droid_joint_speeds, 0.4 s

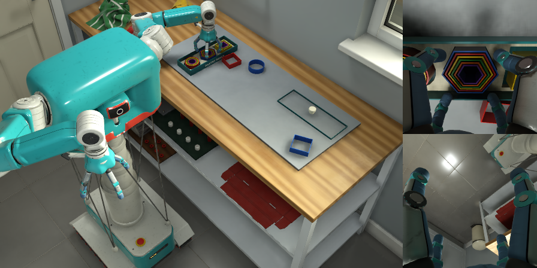R joints 108 66 -70 96 -64 105 148, 431 -241 387, 0 0 -100, 0 100 0, 126, tips 0 -73 123, 72 0 123, 0 72 123, -72 0 123. L joints -61 26 67 110 -111 99 79, -104 643 59, -1 -1 -100, -67 74 0, 84, tips 0 49 123, 49 0 123, 0 -49 123, -49 0 123. Torso joints 415. Base. Camera 1206 -560 1459, -50 44 -75, 67 74 -2

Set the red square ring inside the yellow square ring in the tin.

[0.00, 0.00, 0.00, 0.00, 0.00, 0.00, 0.00, 0.00, 0.000, 0.000, 0.000, 0.000, 0.000, 0.000, 0.000, 0.000, 0.000, 0.000, 0.000, 0.000, -0.03, 0.03, 0.06, 0.03, 0.06, 0.04, 0.03, 0.32, 0.000, 0.003, 0.000, 0.007, 0.000, 0.000, 0.000, -0.004, 0.000, -0.008, 0.000, 0.000, 0.000, 0.000, 0.000, 0.000]
